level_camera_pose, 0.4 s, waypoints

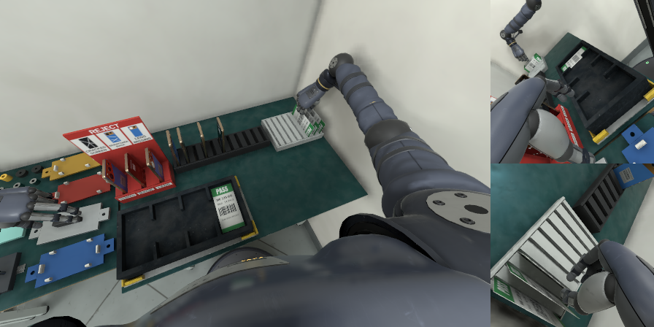R 267 560 609, 20 92 35, -89 31 -33, 4, tips 15 33 124, 16 61 125, 7 44 75, -10 40 66, -21 39 59. L -475 462 116, 16 98 6, -97 17 -17, 90, tips 15 6 124, 24 -100 125, 6 -99 125, -10 -40 66, -22 -39 60. Base. Camera 674, 0 85 52, 100 0 0
R567640402520592535411531467004t500500500i500500500m500500500r500500500l500500500 L381616279516598506403517483090t500500500i500500500m500500500r500500500l500500500 B500500500

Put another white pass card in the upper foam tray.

R567640403520591535411532467004
